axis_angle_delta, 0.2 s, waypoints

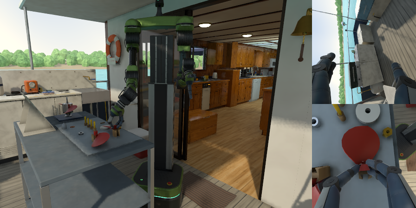R 613 -163 75, -20 -28 -94, -81 58 0, 13, tips 0 -17 145, 12 13 146, -12 14 146. L 496 313 331, 91 20 -37, -36 -8 -93, 126, tips 0 75 145, 12 -74 147, -12 -74 147. Base. Camera 1697 360 456, -96 -22 -20, -23 97 0

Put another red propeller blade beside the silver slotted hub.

right position: 0.0 0.0 3.2; rotation: -0.85 0.41 0.32 0.1; gripper: 0.0; thumb: 0.0 1.2 -0.4; index: 0.0 -0.8 -0.3; middle: 0.0 -1.0 -0.4
left position: 0.0 0.0 0.0; index: 0.0 0.0 0.0; middle: 0.0 0.0 0.0
base: 0.0 0.0 0.0
